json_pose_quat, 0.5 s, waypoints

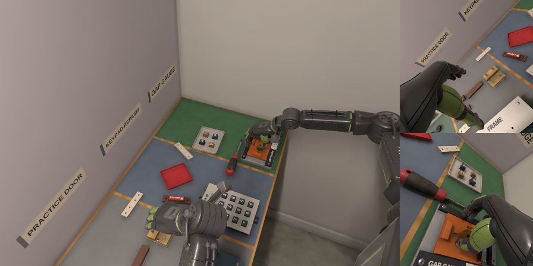R 551 -425 906, 0 0 -100, 100 8 0, 44, tips 12 14 125, 24 73 125, 6 73 125, -10 40 66, -21 39 60. L 524 129 1101, 0 0 -100, -100 0 0, 96, tips 15 12 123, 21 -106 124, 4 -106 125, -13 -107 122, -28 -104 102. Base. Camera 279 367 1803, 40 -57 -71, -81 -58 0
{"right": {"position": [0.551, -0.425, 0.906], "rotation": [0.001, 0.679, 0.734, -0.001], "gripper": 0.044, "thumb": [0.012, 0.014, 0.125], "index": [0.024, 0.073, 0.125], "middle": [0.006, 0.073, 0.125], "ring": [-0.010, 0.040, 0.066], "little": [-0.021, 0.039, 0.060]}, "left": {"position": [0.524, 0.129, 1.101], "rotation": [0.001, 0.707, -0.707, 0.000], "gripper": 0.096, "thumb": [0.015, 0.012, 0.123], "index": [0.021, -0.106, 0.124], "middle": [0.004, -0.106, 0.125], "ring": [-0.013, -0.107, 0.122], "little": [-0.028, -0.104, 0.102]}, "base": [0.000, 0.000, 0.000]}

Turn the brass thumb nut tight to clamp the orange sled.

{"right": {"position": [0.570, -0.454, 0.905], "gripper": 0.037, "thumb": [0.017, 0.021, 0.124], "index": [0.024, 0.072, 0.125]}, "left": {"position": [0.527, 0.129, 1.100], "rotation": [0.001, 0.707, -0.707, -0.001]}, "base": [0.000, 0.000, 0.001]}
